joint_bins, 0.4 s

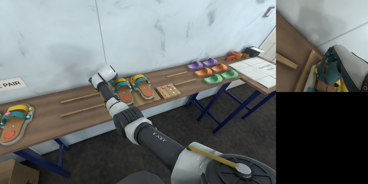R joints 59 -7 40 -31 -57 18, 738 -224 35, 5 -27 -96, 98 -17 10, 8, tips 17 32 105, 18 65 108, 6 44 74, -10 40 66, -21 39 60. Torso joints 272. Base. Head -30 40. Camera 109 -43 583, 60 -38 -70, -49 -87 5

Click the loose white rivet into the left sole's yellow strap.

128 126 144 131 114 120 49 128 127 129 128 128 128 128 128 128 128 128 128 128 128 128 128 128 128 128 128 128
